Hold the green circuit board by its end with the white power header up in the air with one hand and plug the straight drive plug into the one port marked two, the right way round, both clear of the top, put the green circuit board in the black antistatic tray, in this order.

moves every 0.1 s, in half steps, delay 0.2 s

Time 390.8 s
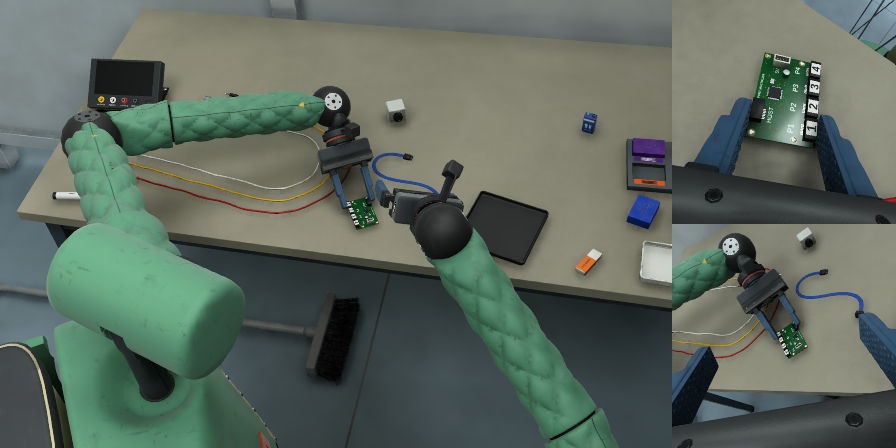C549 R503788514479547586596529507110e571801365 L481842554523559423404501472050e349788558

R443582564497486484500e490422575
R455582553497486482500e485428572
R466582545497488482500e482434566
R476574537497490484500e481436561
R487564527497490484500e481442552
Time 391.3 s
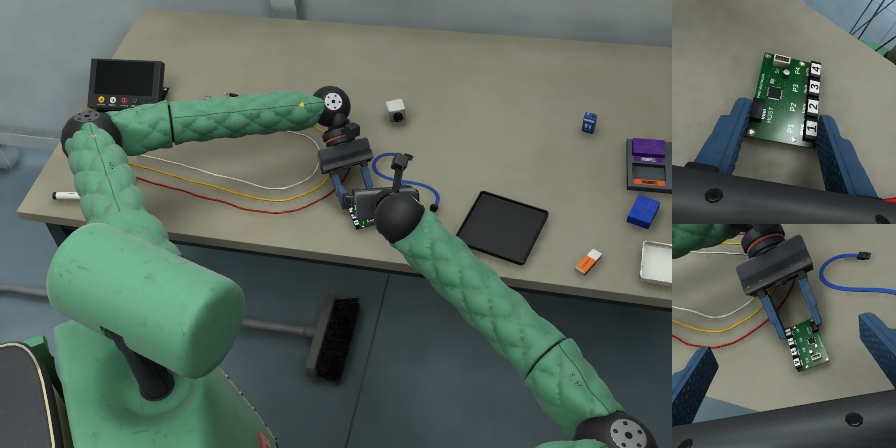C549 R487810533476553581597514520110e568782384 L481842554523559423404501472050e349788558

R492558522497492486500e481448548
R497548517498494488500e481460540
R502538510498494490500e484468532
R501526506499494492500e487472527 Le512486508
R502516502e490482520
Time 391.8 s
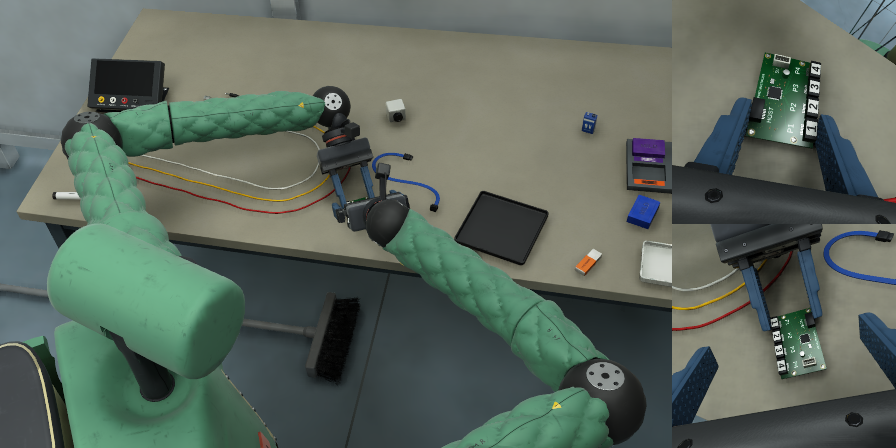C549 R485827541476558578596503527110e565771394 L481842554523559422404501472050e349787558

R500506500500500498500e491492516
Re492490514
hold
hold
hold
